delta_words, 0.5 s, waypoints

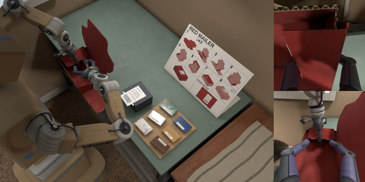R -300 1096 863, -54 37 75, 81 0 58, 56, tips 0 -36 146, 0 36 147. L -366 1205 974, 13 99 9, -57 0 82, 47, tips 0 31 146, 0 -32 146. Base. Camera 1985, 0 84 53, 100 0 0

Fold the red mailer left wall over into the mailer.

R right 0 open 1t500500500i500500500 L right 5 up 9 near 7 tipaway 0 open 41t500524500i500482500 B500500500
